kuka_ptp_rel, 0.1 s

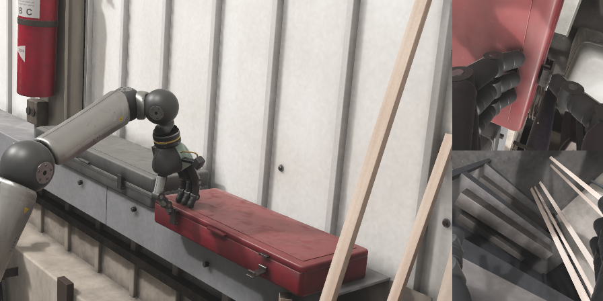R joints -1 147 43 119 -79 65 60, 349 -238 1437, 0 0 -100, 0 100 0, 126, tips 0 -75 145, 23 74 147, 0 74 147, -23 74 147. L joints 166 18 118 54 67 82 -122, 407 648 1578, 18 23 -96, -58 -76 -29, 27, tips 0 30 144, 23 -12 145, 0 -15 146, -23 -18 147. Torso joints 879. Camera 657 -864 2039, -10 97 -21, 99 11 7

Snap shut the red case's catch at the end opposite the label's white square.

R: PTP_REL {A1 0.07, A2 -0.09, A3 -0.07, A4 0.06, A5 -0.04, A6 -0.02, A7 -0.08}
L: PTP_REL {A1 0.58, A2 -1.28, A3 -1.19, A4 0.54, A5 0.81, A6 -1.02, A7 0.11}
L: GRIP(103.1)
L: SET_thumb({thumb_x 0.0, thumb_y 17.5, thumb_z -2.0})
L: SET_index({index_x 0.0, index_y -17.8, index_z -0.4})
L: SET_middle({middle_x 0.0, middle_y -17.4, middle_z -0.7})
L: SET_ring({ring_x 0.0, ring_y -19.7, ring_z -0.3})
